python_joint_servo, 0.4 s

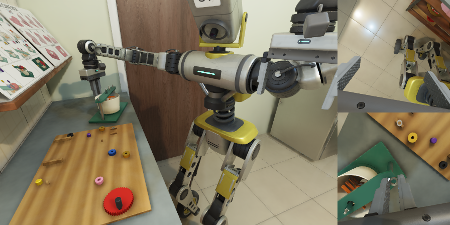R joints 102 88 -86 103 -86 104 -100, 353 -463 176, 1 1 -100, 90 43 1, 15. L joints 28 120 18 134 -36 101 -134, 195 281 309, 0 0 -100, 0 -100 0, 110. Torso joints 387. Base. Camera 613 359 441, -59 -67 -44, -74 67 -3
right.servo_j([1.776, 1.542, -1.505, 1.799, -1.494, 1.822, -1.750])
right.gripper.move(0.015)
left.servo_j([0.488, 2.101, 0.322, 2.333, -0.623, 1.759, -2.331])
left.gripper.move(0.110)
torso.move(0.387)
base.move(0.000, 0.000, 0.000)

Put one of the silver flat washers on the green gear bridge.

right.servo_j([1.749, 1.580, -1.514, 1.779, -1.520, 1.794, -1.832])
right.gripper.move(0.012)
